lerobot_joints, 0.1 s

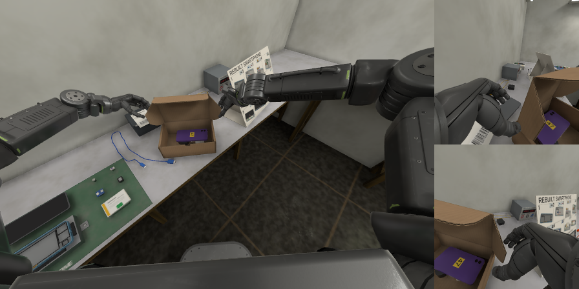R joints 110 33 -120 99 66 -33 98, 604 -44 170, 3 50 -87, 100 -5 0, 46, tips 12 10 105, 17 68 105, 3 69 105, -11 69 102, -23 71 92. L joints 82 59 -91 72 147 -41 -17, 625 264 166, -5 -74 -67, -97 19 -14, 46, tips 12 -10 105, 18 -68 106, 3 -69 105, -11 -69 102, -23 -70 91. Torso joints 674. Base. Camera 131 -3 539, 63 -4 -78, -6 -100 0
{"right_j1.pos": 110.1, "right_j2.pos": 33.3, "right_j3.pos": -120.3, "right_j4.pos": 98.7, "right_j5.pos": 65.6, "right_j6.pos": -32.7, "right_j7.pos": 98.0, "right_grip.pos": 57, "right_thumb_x.pos": 12.5, "right_thumb_y.pos": 10.3, "right_thumb_z.pos": 104.7, "right_index_x.pos": 17.4, "right_index_y.pos": 68.5, "right_index_z.pos": 105.3, "right_middle_x.pos": 3.3, "right_middle_y.pos": 68.7, "right_middle_z.pos": 105.4, "right_ring_x.pos": -10.7, "right_ring_y.pos": 69.4, "right_ring_z.pos": 102.3, "right_little_x.pos": -22.9, "right_little_y.pos": 70.8, "right_little_z.pos": 91.6, "left_j1.pos": 81.8, "left_j2.pos": 58.7, "left_j3.pos": -90.7, "left_j4.pos": 71.9, "left_j5.pos": 147.4, "left_j6.pos": -40.9, "left_j7.pos": -16.9, "left_grip.pos": 57, "left_thumb_x.pos": 12.1, "left_thumb_y.pos": -9.8, "left_thumb_z.pos": 104.6, "left_index_x.pos": 17.8, "left_index_y.pos": -68.4, "left_index_z.pos": 105.6, "left_middle_x.pos": 2.9, "left_middle_y.pos": -68.7, "left_middle_z.pos": 105.3, "left_ring_x.pos": -10.5, "left_ring_y.pos": -68.9, "left_ring_z.pos": 102.2, "left_little_x.pos": -23.1, "left_little_y.pos": -70.4, "left_little_z.pos": 91.4, "t1.pos": 674.4, "forward.pos": 0.0, "left.pos": 0.0, "turn_left.pos": 0.0}

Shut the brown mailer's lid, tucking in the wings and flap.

{"right_j1.pos": 110.0, "right_j2.pos": 33.0, "right_j3.pos": -119.8, "right_j4.pos": 100.3, "right_j5.pos": 64.0, "right_j6.pos": -33.6, "right_j7.pos": 99.9, "right_grip.pos": 56, "right_thumb_x.pos": 12.5, "right_thumb_y.pos": 10.4, "right_thumb_z.pos": 104.7, "right_index_x.pos": 17.3, "right_index_y.pos": 68.7, "right_index_z.pos": 105.3, "right_middle_x.pos": 3.4, "right_middle_y.pos": 68.6, "right_middle_z.pos": 105.4, "right_ring_x.pos": -10.7, "right_ring_y.pos": 69.6, "right_ring_z.pos": 102.4, "right_little_x.pos": -23.1, "right_little_y.pos": 70.6, "right_little_z.pos": 91.5, "left_j1.pos": 80.8, "left_j2.pos": 58.5, "left_j3.pos": -89.1, "left_j4.pos": 73.9, "left_j5.pos": 144.4, "left_j6.pos": -39.8, "left_j7.pos": -13.7, "left_grip.pos": 47, "left_thumb_x.pos": 13.0, "left_thumb_y.pos": -14.3, "left_thumb_z.pos": 104.5, "left_index_x.pos": 17.8, "left_index_y.pos": -65.9, "left_index_z.pos": 105.6, "left_middle_x.pos": 3.9, "left_middle_y.pos": -66.7, "left_middle_z.pos": 105.3, "left_ring_x.pos": -10.5, "left_ring_y.pos": -66.0, "left_ring_z.pos": 102.2, "left_little_x.pos": -23.1, "left_little_y.pos": -67.6, "left_little_z.pos": 91.4, "t1.pos": 674.5, "forward.pos": 0.1, "left.pos": -0.2, "turn_left.pos": 0.0}
